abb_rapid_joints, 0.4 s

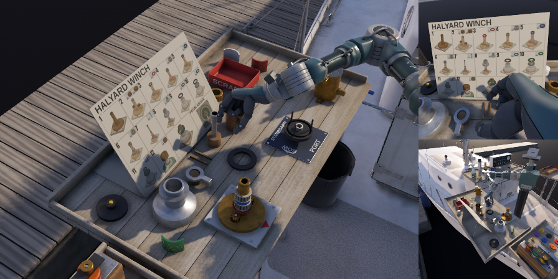R joints 77 77 -75 119 48 -55 109, 579 -261 163, 44 50 -75, 76 -65 1, 28, tips 15 17 125, 15 77 126, 6 43 74, -10 40 66, -22 39 60. Torso joints 660. Base. Camera 584 729 1094, 3 -70 -71, -100 -6 1
MoveAbsJ [76.8,77.1,-75.2,119.3,47.8,-55.0,108.9], vmax, fine, tool0;
g_MoveTo 27.9;
Set_thumb [14.8,17.2,124.6];
Set_index [14.8,76.8,125.8];
Set_middle [6.3,43.3,74.3];
Set_ring [-10.2,40.4,66.1];
Set_little [-21.7,38.7,59.6];
Set_torso [659.7];
Set_base [0.0,0.0,0.0];

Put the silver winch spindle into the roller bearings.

MoveAbsJ [69.7,82.8,-74.7,110.8,41.3,-36.8,117.6], vmax, fine, tool0;
g_MoveTo 25.4;
Set_thumb [14.7,16.4,124.7];
Set_index [14.9,74.5,125.8];
Set_middle [6.4,43.5,74.8];
Set_ring [-10.4,40.4,66.0];
Set_little [-21.5,38.7,59.6];
Set_base [0.0,0.1,0.0];
